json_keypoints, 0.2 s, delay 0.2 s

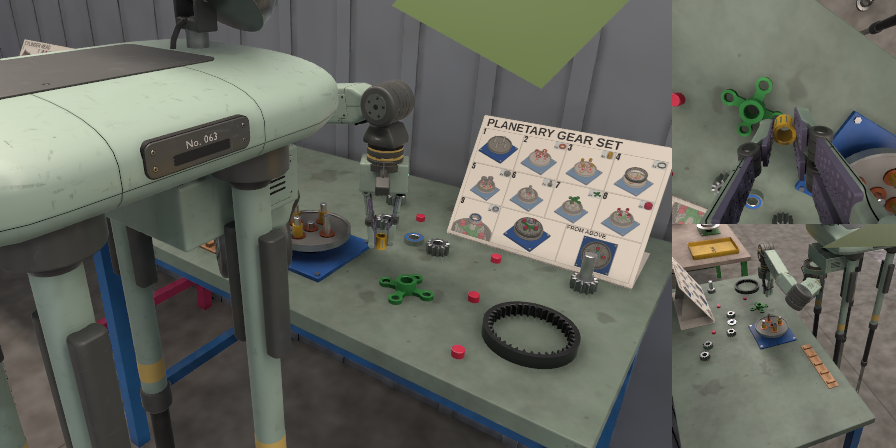R 471 -89 125, 0 0 -100, -50 87 0, 20. Base. Camera -328 -575 600, 72 54 -44, 60 -80 1
{"arm": {"points": [470.5, -88.0, 245.1, 480.3, -105.7, 125.2, 460.7, -71.4, 125.0]}, "base": [0.0, 0.0, 0.000]}

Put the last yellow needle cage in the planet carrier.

{"arm": {"points": [501.4, 5.6, 265.2, 509.1, -7.5, 145.1, 493.8, 19.3, 145.2]}, "base": [-0.1, 0.1, 0.000]}
